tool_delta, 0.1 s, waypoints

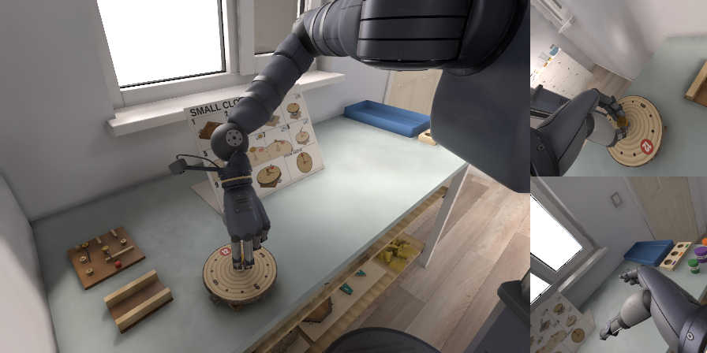R 555 237 799, -93 30 23, 25 3 97, 96, tips 15 -12 123, 21 106 124, 4 106 125, -13 107 122, -28 104 102. L -49 423 394, 0 100 0, -31 0 95, 17, tips 16 -31 124, 24 -63 125, 6 -62 125, -10 -42 56, -22 -42 51. Base. Camera 497, 0 52 85, 100 0 0

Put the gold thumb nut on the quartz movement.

R500500499 L500500512500500500486t502487496i499508498m500506497r500499500l501501501 B500500500
